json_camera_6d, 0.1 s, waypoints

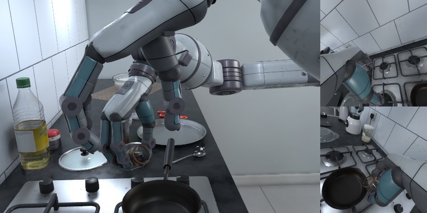R -55 105 630, 15 97 16, -75 22 -62, 38, tips 22 27 153, 33 84 155, 9 85 154. L -35 23 375, 2 95 31, 92 -15 38, 89, tips 21 -3 153, 30 -113 155, 6 -113 154. Camera 1358, -2 -95 -31
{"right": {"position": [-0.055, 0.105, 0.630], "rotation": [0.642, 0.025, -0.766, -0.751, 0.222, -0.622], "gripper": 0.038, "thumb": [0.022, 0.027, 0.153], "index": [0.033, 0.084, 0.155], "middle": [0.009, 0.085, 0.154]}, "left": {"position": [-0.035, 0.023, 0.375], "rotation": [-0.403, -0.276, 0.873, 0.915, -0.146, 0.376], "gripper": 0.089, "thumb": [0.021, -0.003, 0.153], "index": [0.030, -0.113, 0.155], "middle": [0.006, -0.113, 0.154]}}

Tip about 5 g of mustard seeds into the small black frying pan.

{"right": {"position": [-0.054, 0.104, 0.630], "rotation": [0.648, 0.064, -0.759, -0.751, 0.222, -0.622], "gripper": 0.023, "thumb": [0.023, 0.040, 0.151], "index": [0.033, 0.077, 0.154], "middle": [0.009, 0.079, 0.153]}, "left": {"position": [-0.035, 0.023, 0.375], "rotation": [-0.397, -0.279, 0.874, 0.917, -0.145, 0.371], "gripper": 0.090, "thumb": [0.021, -0.003, 0.153], "index": [0.030, -0.113, 0.155], "middle": [0.006, -0.113, 0.154]}}
